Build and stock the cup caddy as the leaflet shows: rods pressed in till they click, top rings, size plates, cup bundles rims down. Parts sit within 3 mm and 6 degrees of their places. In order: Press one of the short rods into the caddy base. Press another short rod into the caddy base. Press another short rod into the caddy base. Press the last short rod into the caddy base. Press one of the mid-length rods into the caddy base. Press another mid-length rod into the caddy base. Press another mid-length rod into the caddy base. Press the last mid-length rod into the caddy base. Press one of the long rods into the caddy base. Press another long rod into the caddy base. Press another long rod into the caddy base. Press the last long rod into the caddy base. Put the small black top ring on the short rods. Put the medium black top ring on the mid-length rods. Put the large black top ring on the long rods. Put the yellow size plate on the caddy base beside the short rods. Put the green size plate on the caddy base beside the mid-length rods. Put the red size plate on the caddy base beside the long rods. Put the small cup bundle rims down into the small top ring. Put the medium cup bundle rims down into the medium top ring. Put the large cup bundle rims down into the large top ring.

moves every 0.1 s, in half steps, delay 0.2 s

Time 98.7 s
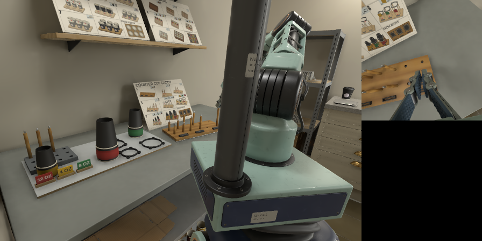C519 R560572541472586543584500554004e591479430

hold
R500510497
R499496498
R499492498
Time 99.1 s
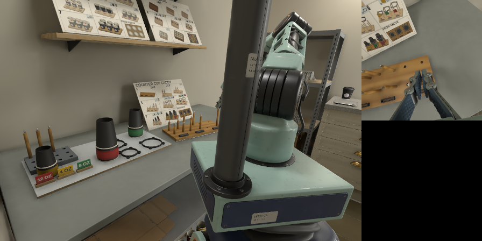C519 R561572540472586544584500554004e591479430

hold
hold
R500492500500500500515
hold
hold
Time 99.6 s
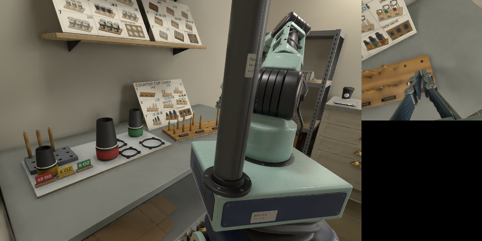C519 R560572541472586542584500554004e590479430

hold
R498502501
R485492507
R466482513500498500500
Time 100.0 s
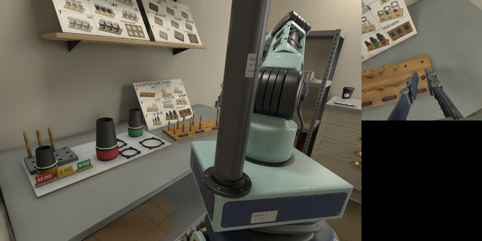C519 R560571541472586542584500554021e590478430

R438474507e474488506
R418472495500498500500
R407474481500496500500
R403478471
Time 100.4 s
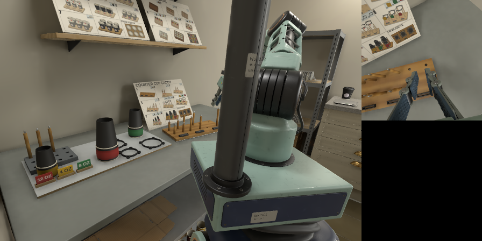C519 R551567542472586542583501555021e585476431

R406482462500498500500
R407484457500496500500
R406486453
R406490453500496500500
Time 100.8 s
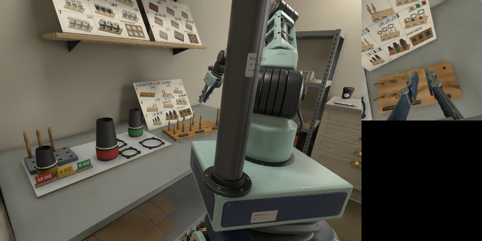C519 R530562535471586542582500557021e575466429

R408490452
R408490449
R410492448497496500500
R410492448
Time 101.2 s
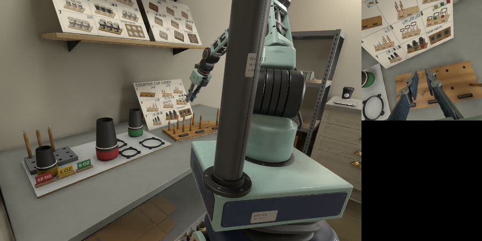C519 R509560524470586541581500559021e564458425

R408494449500496500500
R407492450
R409492451500496500500
R409494451
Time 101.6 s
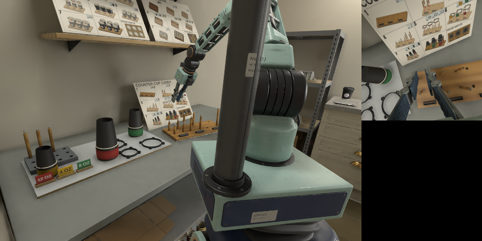C519 R489558513469586540579500561021e551453421

R409494451e448492484
R408496449500496500500e449494485
R408496449
R408498449500496500500
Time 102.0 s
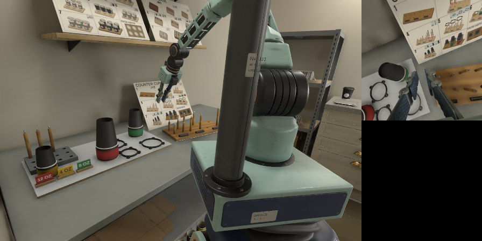C519 R469557502468586540578500562021e540451417

R408498449
R410500448500498500500
R411502446500496500500
R413504445
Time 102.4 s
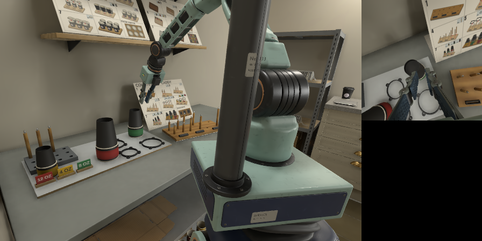C519 R449556490467586539577500564021e526450412

R413506445500498500500
R413506442500496500500
R415508441
R413510439500496500500
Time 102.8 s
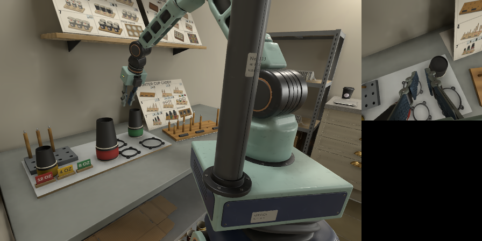C519 R430557478466586538575500566021e514453407

R415512438
R418512438500498500500
R416510440501496502500e451526478
R416512437e449530480
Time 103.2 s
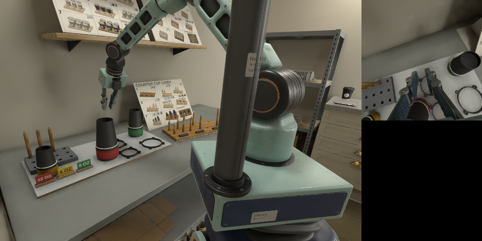C519 R411559464466586537574501568021e502457402

R416514437500498500500
R414512437500496500500
R416512440501496502500
R416512440
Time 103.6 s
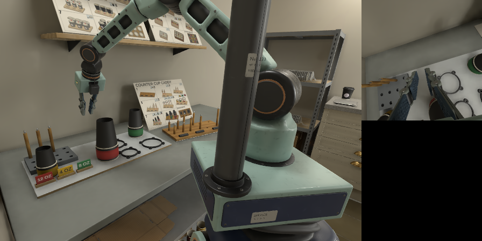C519 R393562451465586536572500569021e491465397

R420510444501498502500
R427508449500496500500
R444506461
R463504474
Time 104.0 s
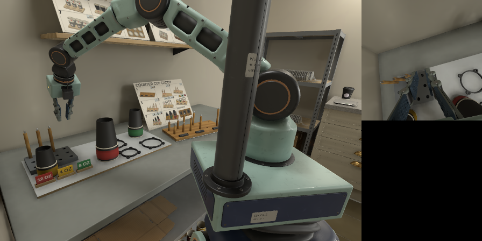C519 R375564438464586536571500571021e479476391

R481502487
hold
hold
hold
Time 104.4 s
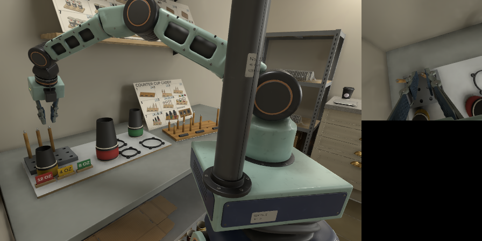C519 R368565432464586535570500571021e476480389

hold
R494512505500498500500
R489524509
R488530510
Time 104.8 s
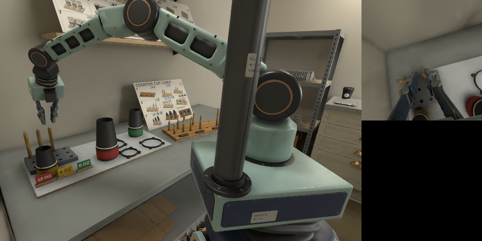C519 R368565433463586535570500572021e476481389

R491524508
R495512504
hold
hold
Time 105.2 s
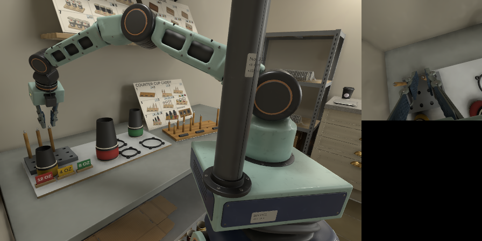C519 R366571435464586535569500572021e474486390

R500500500501500502479
hold
hold
hold
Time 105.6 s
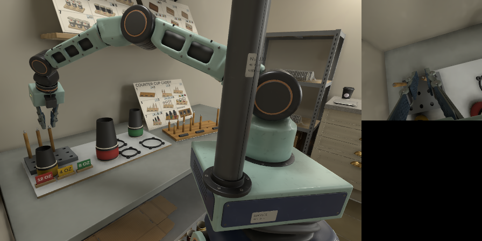C519 R366571435463586535569500572021e474486390

hold
hold
hold
hold
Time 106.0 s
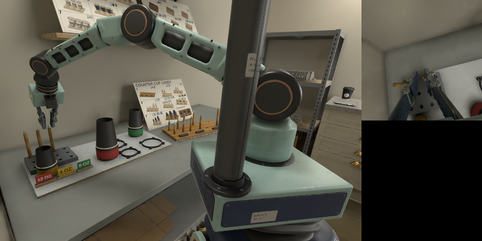C519 R366571435463586535569500572007e474486390

hold
hold
R500496500
R500478500
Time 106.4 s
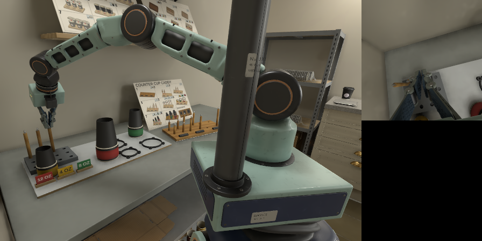C519 R366571435463586535569500572004e474486390

R501460502
R512450505
R529452510
R558458520499502498500
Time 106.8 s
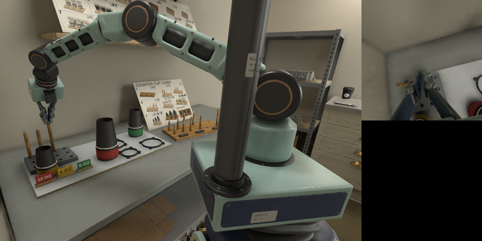C519 R367564435463586536569500572004e476482390

R582466530
R596474537499504498500
R602478538
R600484539499504498500
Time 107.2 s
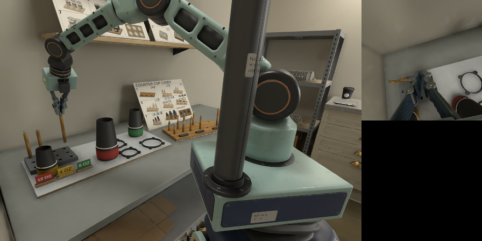C519 R383556441463586536571501571004e488465392

R600486542499504498500e567448515
R601488543500504497500e567454515
R598488543500504497500e563460510
R595488543499504498500
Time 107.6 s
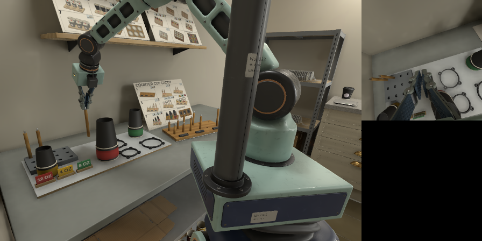C519 R405553451464586537572500569004e502453395

R596490547499504498500
R596490550
R593490550499504498500
R593492553
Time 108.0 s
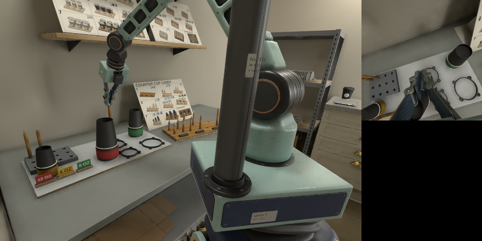C519 R426550461465586538574500567004e516446397

R592492554500504500500
R592494554500504500500
R590494555500504500500
R591496557499504498500
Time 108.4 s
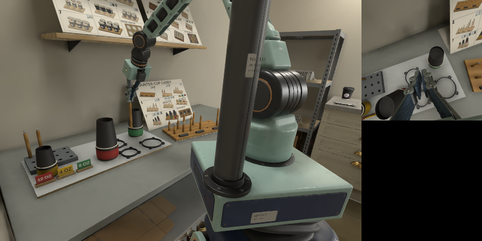C519 R446549473467586539576500565004e528442399

R593498558499504498500
R593500555
R594502554500504500500
R592502551
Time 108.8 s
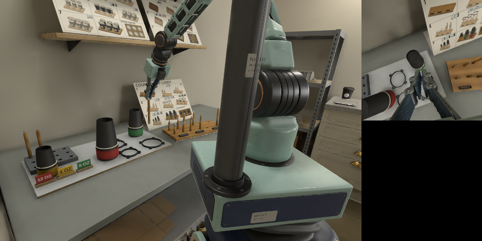C519 R467548485468586539577500563004e539441403

R595504548500504500500
R598508543500504500500
R600512539500504500500
R599512535500504500500
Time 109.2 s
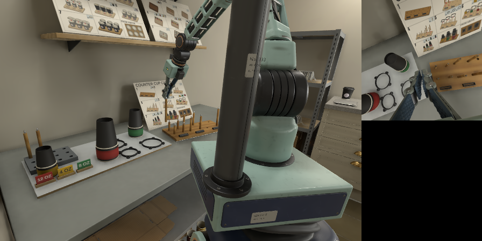C519 R488549496469586540579500561004e551442406

R602514532
R602518532500504500500
R601520533500504500500e562520516
R599522537502504499500
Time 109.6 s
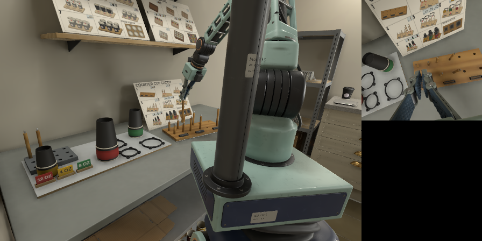C519 R509552503470586541581500559004e563445409

R597526544502504499500
R588530552500504500500
R581532560500504500500
R571532566502504499500
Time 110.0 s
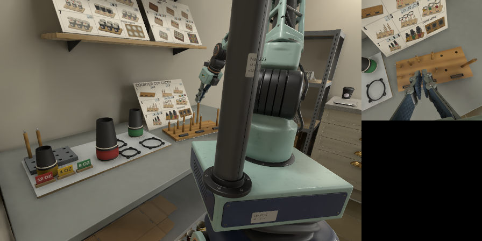C519 R530558513471586541582500557004e575451414

R556530568502504499500
R536524556
R520516540
R509508521502502499500
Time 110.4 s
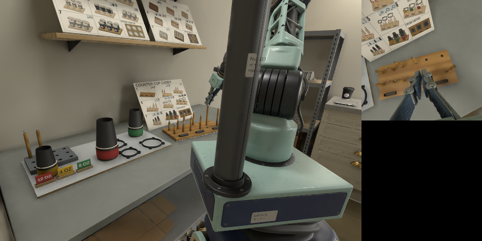C519 R543564527472587542583500555004e581462423

hold
hold
hold
R500510500501500502500
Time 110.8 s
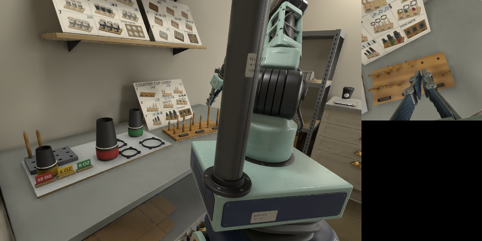C519 R544565530473586543584499554004e581464424

R499522498503498503500
R499526498
R500524500
R500526500
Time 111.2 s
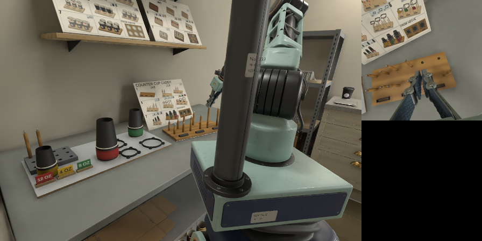C519 R544569530472586543583500555004e582466425

R500528500
R499522498
hold
R500508497
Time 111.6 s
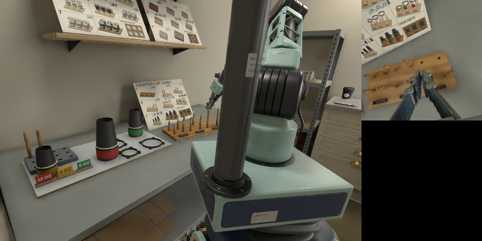C519 R544572530472585545583499555004e583468426

R500492497
R499490498
R499488498
hold
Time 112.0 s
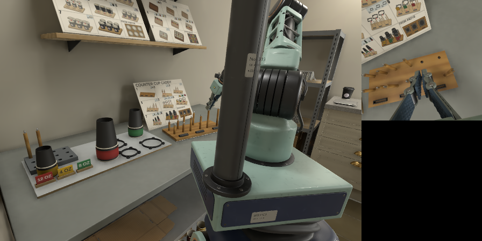C519 R544572530472586543583500555004e582467426

hold
R500488500500500500515
hold
R500492497
hold
